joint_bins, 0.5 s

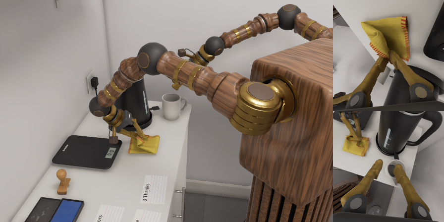R joints 104 14 68 91 78 34 -144, 549 85 916, 40 53 -75, 79 -61 0, 29. L joints 104 13 -16 65 50 -72 95, 512 292 771, -11 -63 -77, 54 61 -58, 2. Torso joints 333. Camera -389 796 1503, 70 -49 -52, -58 -82 0

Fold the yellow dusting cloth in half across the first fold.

128 128 128 128 128 128 128 75 121 131 129 118 128 123 130 12 128
